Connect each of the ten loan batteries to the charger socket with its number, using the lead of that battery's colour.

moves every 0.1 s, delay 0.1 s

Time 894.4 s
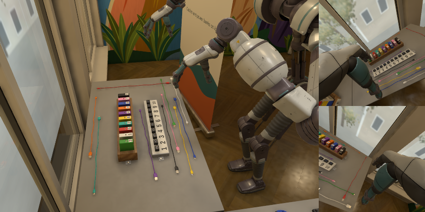C538 R499639596501600501401501485119t521486652i530630654m506630655e589515667 L535638469500600501599500514119t521513652i530370654m506370654e632633396

hold
R500499500 L500499500
R500498500 L500498500
Re503502501 Le495505500
R500499500e505505501 Le492509499
Re506507502 Le489512499
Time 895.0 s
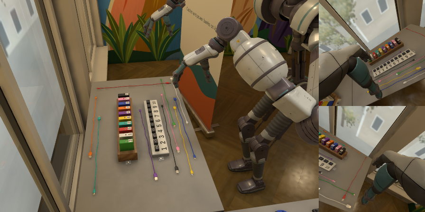C538 R499639596501600501401501485119t521486652i530630654m506630655e590516668 L535638469500600501599500514119t521513652i530370654m506370654e631635396

Re509506502 Le488511500
Re509507501 L500497500e487513500
Re509510501 Le485515501
Re511511502 Le484516501
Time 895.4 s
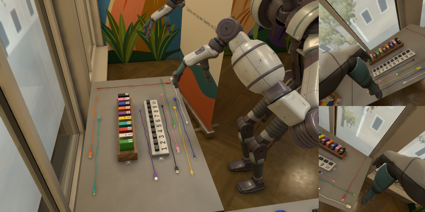C538 R499639596501600500401501485119t521486652i530630654m506630655e593519668 L535638469500600501599500514119t521513652i530370654m506370654e625641395

Re511513502 L500499500e483516501
R500499500e511515503 Le483517502
Re511515504 Le483516502
Re510515504 Le484514502
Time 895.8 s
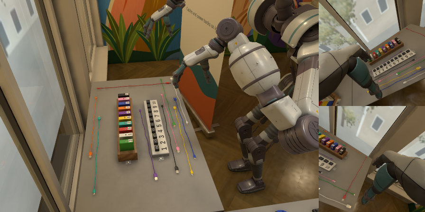C538 R499639596501600501401501485119t521486652i530630654m506630655e597525670 L535638469500600501599500514119t521513652i530370654m506370654e619648396

Re509516504 L500500501e484513502
R500500500e509517504 Le484513502
Re509518504 Le484513503
R500500500e509518505 Le484512503
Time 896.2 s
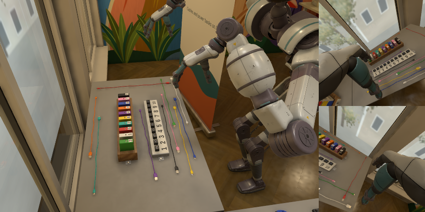C538 R499639596501600501401501485119t521486652i530630654m506630655e601533671 L535638469500600501599500514119t521513652i530370654m506370654e612653397

Re508517505 L501500501e486511503
R501500501e506515504 L501500501e489509502
R501500501e504512503 Le491507502
R501501500e503509502 Le493506502
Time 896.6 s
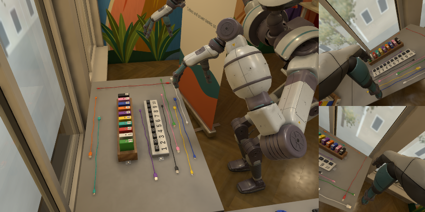C538 R499639596501600501401501485119t521486652i530630654m506630655e604539673 L535638469500600501599500514119t521513652i530370654m506370654e607657398

Re502507501 L500501500
R500501500 L500502500
L500501500
hold
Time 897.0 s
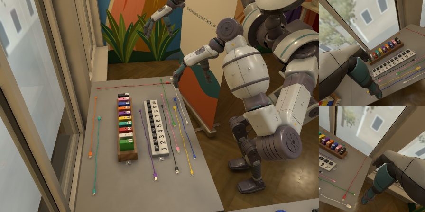C538 R499639596501600501401501485119t521486652i530630654m506630655e604541673 L535638469500600500599500514119t521513652i530370654m506370654e606659398

hold
hold
hold
B503504503
B509510508
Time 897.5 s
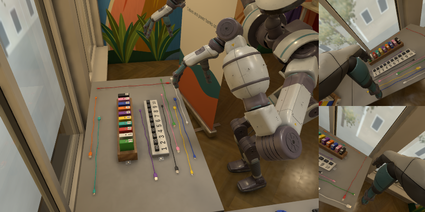C538 R499639595501600500401501485119t521486652i530630654m506630655e604541673 L535638469500600500599500514119t521513652i530370654m506370654e606659397

B516517515
B522524520
B526530524
B529533527
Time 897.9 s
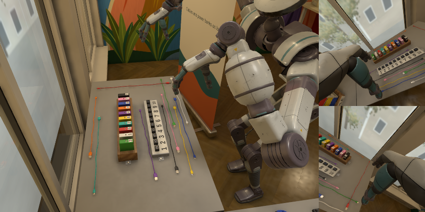C538 R490639575500600500402501480119t521486652i530630654m506630655e591541658 L533638451500600500598500520119t521513652i530370654m506370654e607659383

B531535529
B531535529
B530534528
B527531526
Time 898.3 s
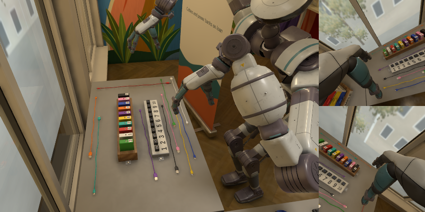C538 R478639542501600501404501472119t521486652i530630654m506630655e571541633 L532638422500600500596500528119t521513652i530370654m506370654e612659361

B523527522
B518521517
B513514512
B506507506
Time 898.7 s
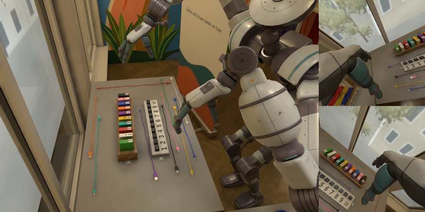C538 R473639520501600501406501466119t521486652i530630654m506630655e560541617 L532639402500600501594500533119t521513652i530370654m506370654e616659347

hold
hold
hold
hold
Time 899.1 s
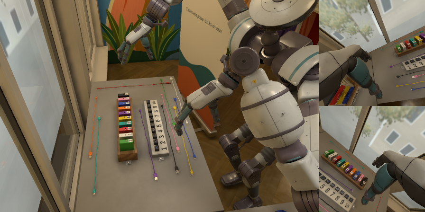C538 R473639520500600501406501466119t521486652i530630654m506630655e560541616 L533638403500600500594500533119t521513652i530370654m506370654e616659347

hold
hold
hold
hold
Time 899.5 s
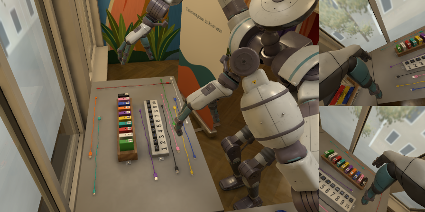C538 R472639520500600501406501466119t521486652i530630654m506630655e560541616 L533638402500600500594500533119t521513652i530370654m506370654e616659347

hold
Li498500500m500512500
Li495500500m500542491
Li493500499m501567464
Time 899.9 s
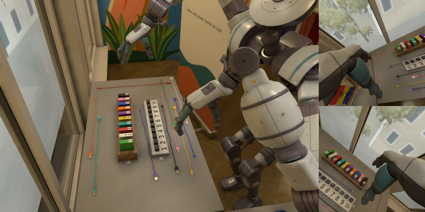C538 R472639520500600501406501466119t521486652i530630654m506630655e560541616 L533638403500600500594500533115t521514652i528371654m506386654e616659347

Li494500499m502560445
Lm501533454
Lm500510474
Lm501503491
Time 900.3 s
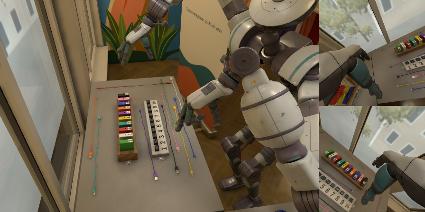C538 R473639520500600501406501466119t521486652i530630654m506630655e560541616 L533638403500600500594500533085t521514652i522371653m508446599e616659347

Lm501500494
hold
Ri499500500m500494500
Ri496500500m500465495
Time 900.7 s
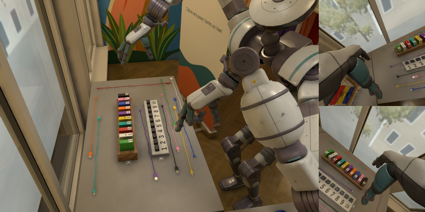C538 R473639520500600501406501466119t521486652i530630654m506629654e560541616 L533638403500600500594500533085t521514652i522371653m509446593e616659347

Ri494500499m501435470
Ri493500499m502436449
Rm503462447
Rm502487467
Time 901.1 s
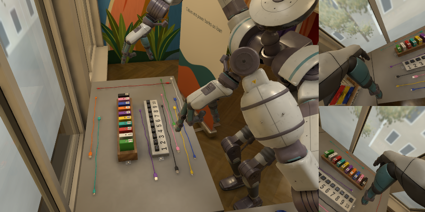C538 R473639520500600501406501466087t521486652i522629653m508557607e560541616 L533638403500600500594500533085t521514652i522371653m509446593e616659347

hold
Rm500499496
hold
R500500501m500500499
R499499503
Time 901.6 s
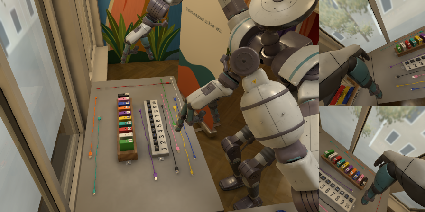C538 R473639520500600501406501466086t521486652i522630653m508555594e560541616 L533638403500600500594500533085t521514652i522371653m509446593e616659347

R496497508500501500500
R494494514
R492493519499502501500
R490492524499502501500
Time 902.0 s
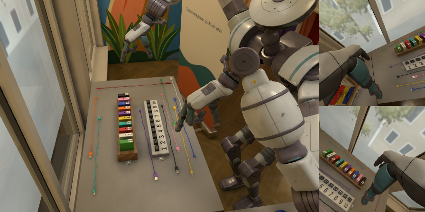C538 R471637524500600501406500467086t521486652i522630653m508555593e562543621 L533638402500600501594500533085t521514652i522371653m509446593e616659347

R489491530499502501500
R489490534499502501500
R489491539499503500500
R488491542499503500500e513517526
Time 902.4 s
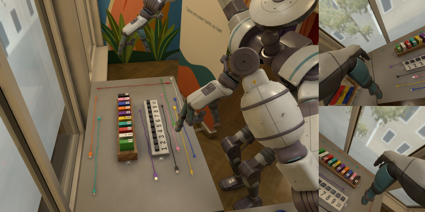C538 R466633537499600499405498470085t521486652i522630653m508555593e566550632 L533638403500600501594500533085t521514652i522371653m509446593e616659347

R489494545499502500500e514520527
R490496546499502499500
R491500548498501499500
R492503548498501498500
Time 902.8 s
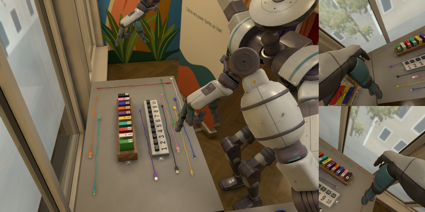C538 R461631556500600496404499474085t521486652i522630653m508555593e572561645 L533638402500600501594500533085t521514652i522371653m509446593e616659347

R494508547497500498500
R495511544497499497500
R497516541497498497500
R497519537496497497500
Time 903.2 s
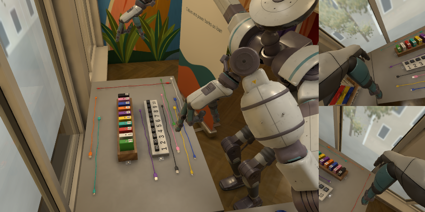C538 R459634575503600491404500473085t521486652i522630653m508555593e576579657 L533638403500600501594500533085t521514652i522371653m509446593e616659347

R498523532496495497500
R498526526496494496500
R498528520495494496500
R498529514495493497500e496544510
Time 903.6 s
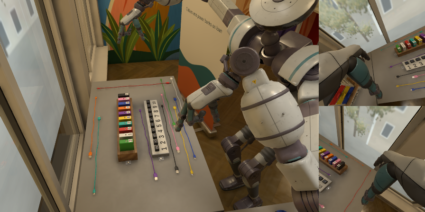C538 R458644588509598484406503466085t521486652i522630653m508555593e576598665 L533638403500600501594500533085t521514652i522371653m509446593e616659347

R498529509495491497500e492546507
R498529504495491497500e491543504
R498529499495491498500e489542501
R498527494495490498500
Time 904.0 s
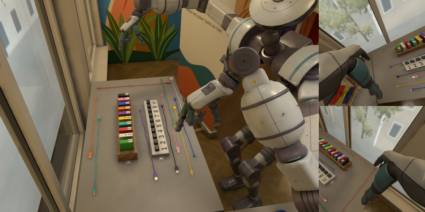C538 R457656591515596478411503454085t521486652i522630653m508555593e573616667 L533638403500600500594500533085t521514652i522371653m509446593e616659347

R497524491495490499500
R497523489496490499500
R497520487496491499500e487532494
R498518486496492500500
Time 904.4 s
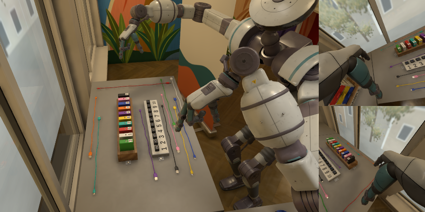C538 R457666587520594474419501441085t521486652i522630653m508555593e566632665 L533638403500600500594500533085t521514652i522371653m509446593e616659347

R498514487496493500500
R499513488497493500500
R498509489498494500500e491514494
R498507491498496500500e494508496
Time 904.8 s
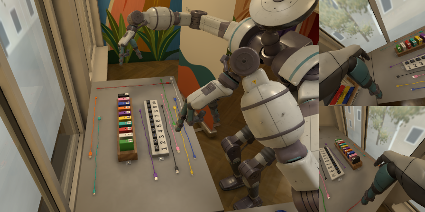C538 R456672582523593471426497433085t521486652i522630653m508555593e562640662 L533638403500600500594500533085t521514652i522371653m509446593e616659347

R499505494498497500500
R500503497
hold
hold
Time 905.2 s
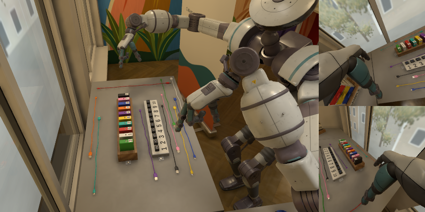C538 R456674580524592470428496431085t521486652i522630653m508555593e561642661 L533638403500600500594500533085t521514652i522371653m509446593e616659347

R499500498 L500500499
R497500495500499500500 L501500497500499500500 B499500497
R494500490500498500500 L503500494 B498501494
R491500486500498500500 L505500492500498500500 B496502490
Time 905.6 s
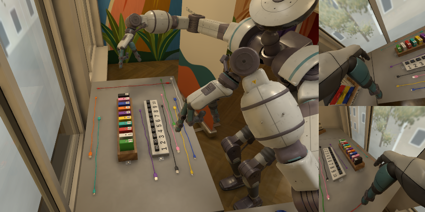C538 R455674579524592470428496430085t521486652i522630653m508555593e560645660 L533638402500600500594500533085t521514652i522371653m509446593e616659347

R489500481500497500500 L506500488500497500500 B495502486
R487499476500497501500 L507500485500496500500 B494502483
R485500473500496501500 L508499484500496500500 B494502481
R483500471501496500500 L509500483500496500500 B493503480
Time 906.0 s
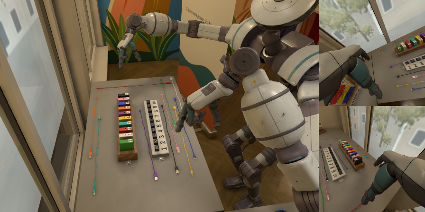C538 R456674579524592470428496430085t521486652i522630653m508555593e560654656 L533638402500600501594500534085t521514652i522371653m509446593e616658346

R481500469501496500500 L509500482500496500500 B493503478
R482499467500495500500 L509500481500496500500 B493503478
R482499469500495500500 L509500482500496500500 B493503478
R483500471500496500500 L508500483500496500500 B493503479
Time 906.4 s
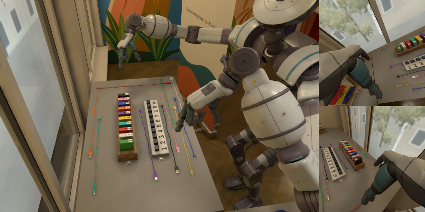C538 R455674579525592470429496430085t521486652i522630653m508555593e558661651 L533638402500600501594500533085t521514652i522371653m509446593e617657346

R484500473500497501500 L508500484500496500500 B493503481
R486499476500497501500e480502482 L507500486500496500500 B494503483
R489500480501497500500 L506500488500497500500 B495502486
R491500485501498500500 L504500491500498500500 B497501489
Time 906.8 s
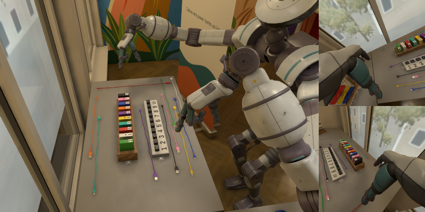C538 R455674579524592470428496430085t521486652i522630653m508555593e559663647 L533638402500600501594500534085t521514652i522371653m509446593e618655345

R494501490 L502501494 B498501493
R496500496 L501500497 B499501496
hold
hold
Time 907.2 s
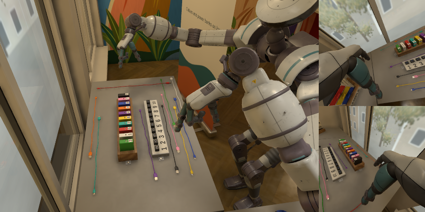C538 R455674579524592470428496431085t521486652i522630653m508555593e559663646 L533638402500600501594500533085t521514652i522371653m509446593e618655345

hold
R500501501500499500500
hold
hold
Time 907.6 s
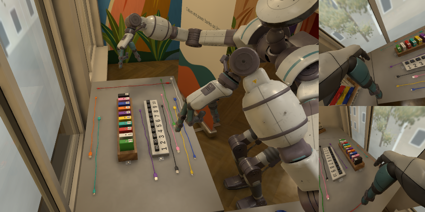C538 R455674579524592471429496430085t521486652i522630653m508555593e559663646 L532638402500600501594500533085t521514652i522371653m509446593e618655345

hold
R500510500t500503501i500490502 L491511505500501500500t500497501i499510502e503494498
R500521500t500506501i500487502 L481523511500502500500t500494501i499513502e507489495
R501529501t500509501i500485501 L474532516500502500500t500491501i500515501e504486496
R501529501t500510500i500488500 L471536518500502500500t500490500i500512500e497494499
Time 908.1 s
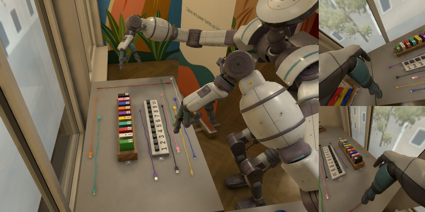C538 R456680579524592471429496430076t522491653i522619654m508555593e561666647 L528644405501600500595499531076t522509653i521381654m509446593e619651344

R500525501t500510500i500489500 L470538519500503501500t500490500i500511500e488509506
R500519500t500510500i500490497 L469539519500503501500t500489500i500510497e482520510
R500510500t500511500i501489491 L469540519500503501500t500489500i501511491e481523513
Rt500511499i502490486 L470540519500503501500t500490500i502510486e482523513
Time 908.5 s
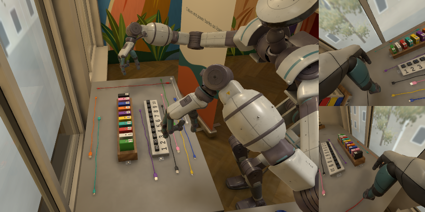C538 R456690580524592471429496430056t522503653i522604653m508555593e563669647 L515660413501600500596499528055t522497653i521397653m509446593e612657348

Rt500510495i502491484 L472541518500503501500t500490495i503509484
Rt501511487i502491489 L474543517t501489487i502509489
Rt502511482i501491495 L476545514500502501500t502489484i502509495
Rt502509485i502490499 L479548513t502491485i502510499
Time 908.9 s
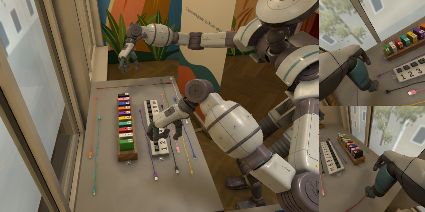C538 R456690580524593471429496430034t523518645i525590635m508555593e563669647 L503678420501600500597499525034t523482645i525410635m509446593e606667353

Rt501509492i501489500 L482549511500502501500t501492491i501511500e499529513
Rt500509497i500495500 L485549510t500491496i500505500
Rt500509499i500495500 L488549508500501501500t500491499i500505500
Ri500497500 L489546507
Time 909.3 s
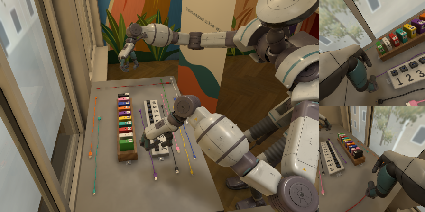C538 R456690580524593471429496430018t524529633i526580635m508554593e563669647 L496698424501600500597499522018t524471634i526420635m509446593e606678358

Rt500507500 L491538506500501501500t500493500
Rt500503500i500499500 L493528504t500495500i500501500
Rt500503498i501493497m500500498 L497516503t501497498i501506498m500500499
Rt500498500i500499500m500500499 Lt500503499i500501500m500500501
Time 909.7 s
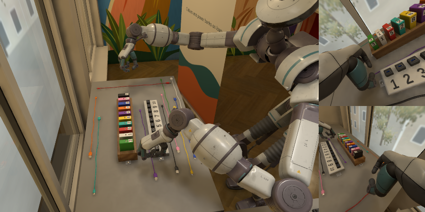C538 R456690580524592471429496430009t524536633i526577635m508554593e563669647 L492713427500600500598500521009t524463634i526423635m509446593e606684361

Rt500501500m500500501 L500500500500500500500t500501500m500500501
Rt500502500i500500501m500500501 Li500499500
Rt501507498i501495498m500500499 L500501499t501489497i502509496m500500497
R498500498499501500500t501505498i501496498 L499507499t500498500i500499500m500500499
